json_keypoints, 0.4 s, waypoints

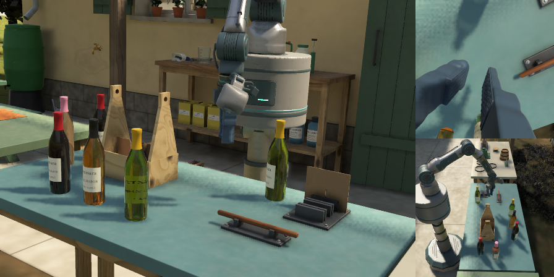R 625 29 196, 0 -1 -100, 89 46 -1, 22. Base. Camera 1917 372 514, -93 -29 -23, -30 95 4
{"arm": {"points": [625.3, 29.7, 316.2, 606.2, 19.2, 196.4, 643.6, 38.5, 196.1]}, "base": [0.0, 0.0, 0.000]}

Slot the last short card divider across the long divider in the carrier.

{"arm": {"points": [603.0, 181.8, 292.7, 581.6, 174.6, 173.0, 623.4, 178.2, 172.7]}, "base": [0.0, 0.2, 0.000]}
